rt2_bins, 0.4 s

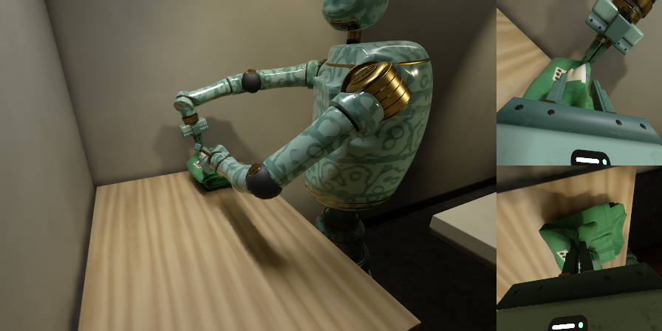R 574 -251 157, -24 -9 -97, -84 -48 25, 5. L 528 -154 160, 48 -85 -20, -66 -50 56, 46. Base. Camera 282 847 560, 7 -91 -40, -100 -8 0

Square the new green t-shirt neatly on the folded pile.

0 128 128 128 128 128 128 245 130 135 138 128 128 128 150 128 128 128
